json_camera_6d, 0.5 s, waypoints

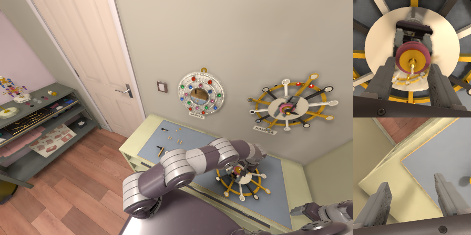R 566 461 524, 0 71 71, -63 -55 55, 67. L 395 313 727, 6 66 75, -64 -55 54, 51. Base. Camera 1613, 0 -71 -71
{"right": {"position": [0.566, 0.461, 0.524], "rotation": [-0.773, 0.451, -0.445, -0.634, -0.546, 0.548], "gripper": 0.067}, "left": {"position": [0.395, 0.313, 0.727], "rotation": [-0.769, 0.508, -0.387, -0.636, -0.549, 0.542], "gripper": 0.051}, "base": [0.000, 0.000, 0.000]}

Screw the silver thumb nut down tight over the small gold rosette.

{"right": {"position": [0.566, 0.461, 0.524], "rotation": [-0.774, 0.451, -0.445, -0.634, -0.546, 0.548], "gripper": 0.067}, "left": {"position": [0.309, 0.275, 0.722], "rotation": [-0.494, 0.661, -0.565, -0.868, -0.334, 0.368], "gripper": 0.042}, "base": [0.000, 0.000, 0.000]}
